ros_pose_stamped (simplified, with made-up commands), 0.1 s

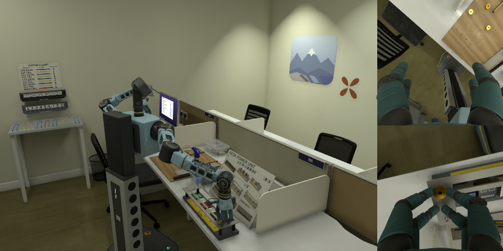R -8 -729 840, 0 0 -100, 53 85 0, 19, tips 18 -18 131, 19 18 131, -19 10 128, -19 -9 129. L 309 321 1127, 0 1 -100, 34 -94 -1, 112, tips 19 66 131, 19 -66 131, -19 -66 131, -19 66 131. Base. Camera -949 -1442 1672, 68 68 -28, 70 -71 -2
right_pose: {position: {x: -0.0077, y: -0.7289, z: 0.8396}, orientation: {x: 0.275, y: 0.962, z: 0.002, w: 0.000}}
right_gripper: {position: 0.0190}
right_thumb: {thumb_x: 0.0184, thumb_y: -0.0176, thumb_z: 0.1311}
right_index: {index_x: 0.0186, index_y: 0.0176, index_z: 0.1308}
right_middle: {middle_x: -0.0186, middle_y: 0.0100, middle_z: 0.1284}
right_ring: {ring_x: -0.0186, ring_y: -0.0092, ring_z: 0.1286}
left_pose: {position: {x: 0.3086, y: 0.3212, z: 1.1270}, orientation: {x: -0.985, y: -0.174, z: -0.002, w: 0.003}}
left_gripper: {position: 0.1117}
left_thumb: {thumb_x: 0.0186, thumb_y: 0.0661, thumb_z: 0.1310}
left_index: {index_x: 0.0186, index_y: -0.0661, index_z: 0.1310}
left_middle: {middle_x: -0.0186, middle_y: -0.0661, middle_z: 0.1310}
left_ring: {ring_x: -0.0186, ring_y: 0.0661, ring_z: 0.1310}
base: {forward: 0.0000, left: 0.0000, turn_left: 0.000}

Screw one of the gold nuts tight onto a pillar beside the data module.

right_pose: {position: {x: -0.0174, y: -0.7371, z: 0.8398}, orientation: {x: 0.583, y: 0.812, z: 0.002, w: 0.000}}
right_gripper: {position: 0.0032}
right_thumb: {thumb_x: 0.0184, thumb_y: -0.0046, thumb_z: 0.1261}
right_index: {index_x: 0.0186, index_y: -0.0024, index_z: 0.1228}
right_middle: {middle_x: -0.0186, middle_y: 0.0004, middle_z: 0.1240}
right_ring: {ring_x: -0.0186, ring_y: 0.0019, ring_z: 0.1236}
left_pose: {position: {x: 0.3085, y: 0.3212, z: 1.1271}, orientation: {x: -0.985, y: -0.174, z: -0.002, w: 0.003}}
base: {forward: 0.0000, left: 0.0002, turn_left: 0.000}
